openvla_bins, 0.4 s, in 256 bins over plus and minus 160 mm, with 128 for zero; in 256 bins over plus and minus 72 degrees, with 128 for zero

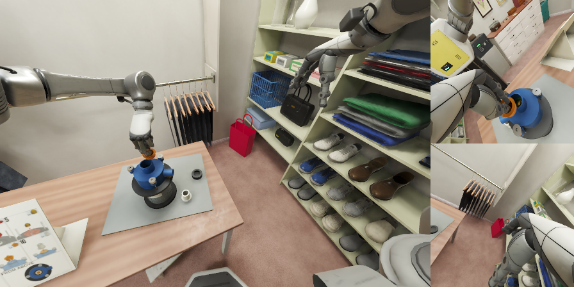R 261 -145 409, 0 74 68, -13 -67 73, 104, tips 9 -10 133, 25 112 135, 7 113 135, -11 113 131. L -263 21 554, 0 72 69, -7 -69 72, 0, tips 17 -43 134, 26 -57 135, 6 -62 135, -11 -47 60. Base. Camera 699, 0 -73 -68

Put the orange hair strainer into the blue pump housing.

128 128 128 128 128 128 255 128 128 128 128 128 128 128 128 128 128 128 128 119 141 123 128 129 129 0 126 134 130 129 125 129 129 126 129 128 128 128 128 128 128
